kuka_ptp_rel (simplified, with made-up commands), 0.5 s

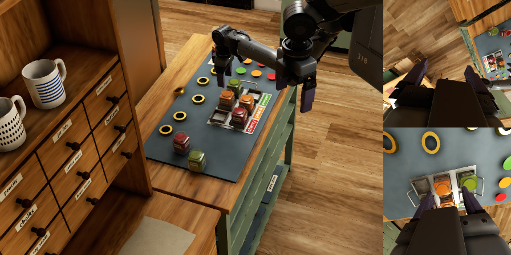R joints 4 17 77 74 -6 -92 -20, 158 -727 146, 0 0 -100, -78 -63 0, 70. L joints 152 0 -115 115 -38 45 -147, 316 -54 583, 0 0 -100, 0 -100 0, 94. Torso joints 695. Base. Camera 887 691 1333, -27 -69 -67, -90 43 -8

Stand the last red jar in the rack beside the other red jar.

R: PTP_REL {A1 3.08, A2 -4.26, A3 -16.96, A4 2.37, A5 6.37, A6 0.20, A7 11.77}
